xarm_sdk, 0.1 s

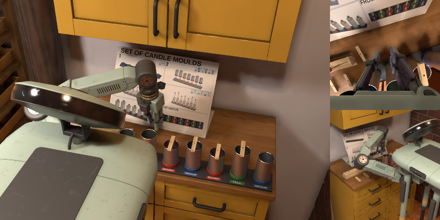R 616 -74 118, 23 -6 -97, -33 -94 -2, 27. Camera -478 -339 1017, 78 16 -60, 22 -97 3
arm.set_servo_cartesian([615.8, -74.5, 117.8, -179.1, -13.7, -19.5])
arm.set_gripper_position(189)

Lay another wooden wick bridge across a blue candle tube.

arm.set_servo_cartesian([624.3, -37.2, 96.8, -179.8, -12.2, -9.8])
